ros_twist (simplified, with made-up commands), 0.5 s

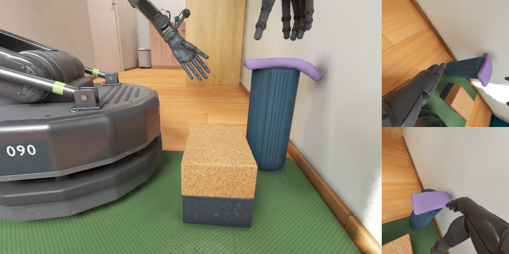R 528 -163 403, -2 12 -99, 90 43 4, 96, tips 15 -12 123, 21 106 124, 4 107 125, -12 107 122, -28 104 102. L 390 146 344, 3 -97 -25, -67 -21 71, 30, tips 56 -104 75, 27 -143 97, 5 -154 102, -18 -144 98, -39 -123 86. Camera 244 -662 372, 16 93 -34, 98 -17 0

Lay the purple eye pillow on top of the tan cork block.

right_twist: {linear: {x: 0.054, y: 0.060, z: -0.006}, angular: {x: -0.28, y: -0.31, z: 0.57}}
right_gripper: {position: 0.096}
right_thumb: {thumb_x: 0.000, thumb_y: 0.000, thumb_z: 0.000}
right_index: {index_x: 0.000, index_y: 0.000, index_z: 0.000}
right_middle: {middle_x: 0.000, middle_y: 0.000, middle_z: 0.000}
right_ring: {ring_x: 0.000, ring_y: 0.000, ring_z: 0.000}
right_little: {little_x: 0.000, little_y: 0.000, little_z: 0.000}
left_twist: {linear: {x: 0.000, y: 0.000, z: 0.000}, angular: {x: 0.00, y: 0.00, z: 0.00}}
left_gripper: {position: 0.029}
left_thumb: {thumb_x: 0.000, thumb_y: 0.000, thumb_z: 0.000}
left_index: {index_x: 0.000, index_y: 0.000, index_z: 0.000}
left_middle: {middle_x: 0.000, middle_y: 0.000, middle_z: 0.000}
left_ring: {ring_x: 0.000, ring_y: 0.000, ring_z: 0.000}
left_little: {little_x: 0.000, little_y: 0.000, little_z: 0.000}
